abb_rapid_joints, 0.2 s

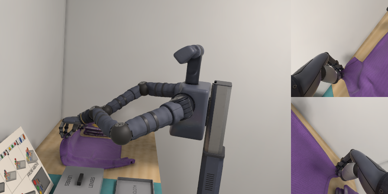R joints 85 21 -111 79 19 -55 79, 721 -104 870, 41 -24 -88, 90 23 36, 0, tips 13 36 125, 21 49 125, 4 49 126, -12 46 122, -27 49 110. L joints 66 51 -73 105 24 -59 57, 648 229 939, 36 9 -93, -93 12 -35, 0, tips 15 -37 125, 23 -51 126, 4 -52 126, -12 -47 122, -28 -49 109. Torso joints 668. Base. Camera -98 1748 1536, 21 -95 -21, -97 -24 9
T_ROB_R: MoveAbsJ [84.8,21.3,-111.2,78.7,19.4,-54.9,79.1], vmax, fine, tool0;
T_ROB_R: g_MoveTo 0.0;
T_ROB_R: Set_thumb [13.4,35.9,124.7];
T_ROB_R: Set_index [20.8,48.8,125.1];
T_ROB_R: Set_middle [4.3,48.8,125.9];
T_ROB_R: Set_ring [-12.1,46.5,122.1];
T_ROB_R: Set_little [-27.2,48.6,109.5];
T_ROB_L: MoveAbsJ [65.8,51.0,-73.2,105.1,24.4,-59.5,57.2], vmax, fine, tool0;
T_ROB_L: g_MoveTo 0.0;
T_ROB_L: Set_thumb [14.7,-36.6,124.6];
T_ROB_L: Set_index [22.6,-50.7,125.8];
T_ROB_L: Set_middle [4.0,-52.1,126.0];
T_ROB_L: Set_ring [-12.4,-47.5,122.0];
T_ROB_L: Set_little [-27.6,-48.5,109.0];
Set_torso [668.2];
Set_base [0.0,0.0,0.0];

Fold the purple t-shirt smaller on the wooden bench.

T_ROB_R: MoveAbsJ [84.8,21.7,-111.3,79.9,18.6,-55.8,79.6], vmax, fine, tool0;
T_ROB_R: Set_thumb [17.4,58.7,116.0];
T_ROB_R: Set_index [19.6,35.7,119.2];
T_ROB_R: Set_middle [4.9,42.4,122.6];
T_ROB_R: Set_ring [-12.1,46.4,122.1];
T_ROB_R: Set_little [-27.1,48.6,109.5];
T_ROB_L: MoveAbsJ [65.5,51.4,-72.9,107.3,23.7,-61.4,58.4], vmax, fine, tool0;
T_ROB_L: Set_thumb [17.1,-57.5,116.7];
T_ROB_L: Set_index [20.0,-38.2,120.5];
T_ROB_L: Set_middle [4.5,-45.2,122.6];
T_ROB_L: Set_ring [-12.4,-47.4,122.0];
T_ROB_L: Set_little [-27.5,-48.5,109.0];
